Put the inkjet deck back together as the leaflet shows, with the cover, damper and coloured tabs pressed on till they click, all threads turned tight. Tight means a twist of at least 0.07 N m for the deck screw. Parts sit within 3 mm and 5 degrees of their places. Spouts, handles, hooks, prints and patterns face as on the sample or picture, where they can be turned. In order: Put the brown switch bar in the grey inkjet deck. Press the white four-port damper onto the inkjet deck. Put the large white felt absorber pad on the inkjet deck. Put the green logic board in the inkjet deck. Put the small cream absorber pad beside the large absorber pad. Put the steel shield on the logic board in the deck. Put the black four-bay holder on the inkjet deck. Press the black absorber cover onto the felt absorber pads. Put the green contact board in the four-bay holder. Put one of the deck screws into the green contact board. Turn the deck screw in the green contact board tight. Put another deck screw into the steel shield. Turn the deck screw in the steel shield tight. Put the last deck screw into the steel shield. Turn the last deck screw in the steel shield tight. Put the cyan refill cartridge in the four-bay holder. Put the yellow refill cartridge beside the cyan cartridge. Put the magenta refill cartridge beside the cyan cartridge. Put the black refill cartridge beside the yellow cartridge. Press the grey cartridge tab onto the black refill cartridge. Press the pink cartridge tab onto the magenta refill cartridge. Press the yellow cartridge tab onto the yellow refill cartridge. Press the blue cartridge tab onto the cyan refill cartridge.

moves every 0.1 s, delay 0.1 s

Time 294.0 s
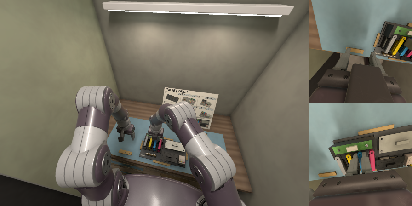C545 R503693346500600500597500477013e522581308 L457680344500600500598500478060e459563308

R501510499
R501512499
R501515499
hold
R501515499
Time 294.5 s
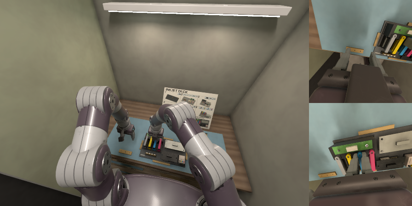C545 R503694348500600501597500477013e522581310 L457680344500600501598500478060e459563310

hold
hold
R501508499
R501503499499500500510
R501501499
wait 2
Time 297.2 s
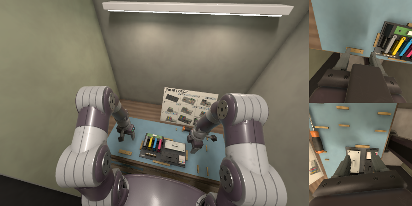C545 R562681327499600501496501400060e559561297 L457680344500600500598500478060e459563308

R540498486500527499500
R534499488500523499500
R527499490499518499500
R518499493499512499500
R511500496500507499500
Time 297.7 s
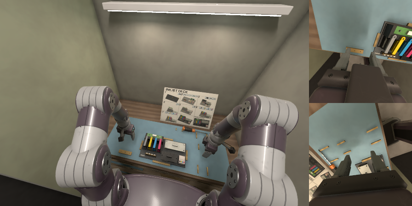C545 R581681321499600501452501412060e571560293 L457680344500600500598500478060e458563308

R505500498
R501499499500501500500
R500499499
hold
hold
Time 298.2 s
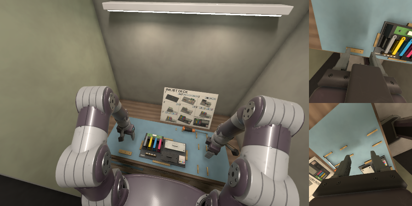C545 R584681320500600501446501416060e573560292 L457680344500600500598500478060e459563308

hold
R499500499
hold
R499499499
hold
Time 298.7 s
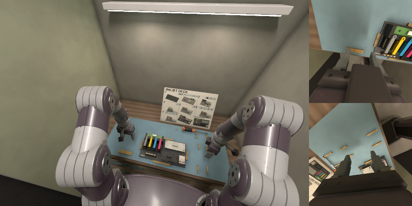C545 R584681320500600501446501416060e572560292 L457680344500600500598500478060e458563308

hold
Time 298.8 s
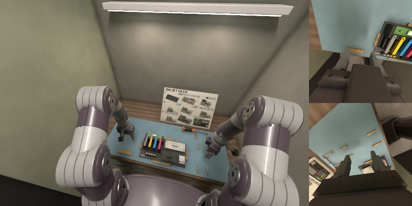C545 R584681320500600501446501416060e572560292 L457680344500600500598500478060e458563308

hold
hold
hold
hold
hold
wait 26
done
